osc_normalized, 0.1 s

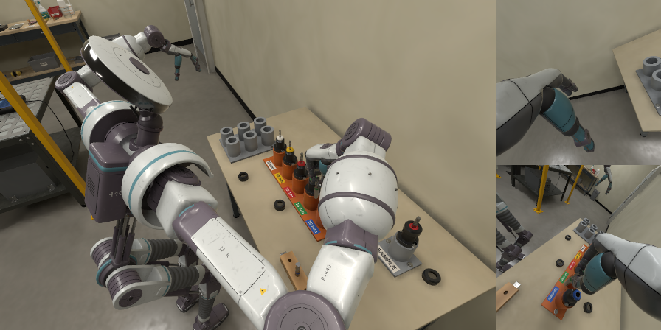R 465 -407 285, -1 0 -100, 18 98 0, 0, tips 21 43 153, 24 71 155, 9 55 79. L 603 587 330, 0 0 -100, -100 0 0, 119, tips 22 14 152, 30 -130 154, 6 -130 154. Camera -47 -740 916, 44 59 -68, 74 -66 -10

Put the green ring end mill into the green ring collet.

[0.107, 0.086, 0.061, -0.006, 0.009, -0.073, 1.00, 0.000, 0.000, 0.000, 0.000, 0.000, 0.000, 0.000, 0.000, 0.000, 0.000, 0.000, 0.000, 0.000, 0.000, 0.000, -1.00, 0.000, 0.000, 0.000, 0.000, 0.000, 0.000, 0.000, 0.000, 0.000]
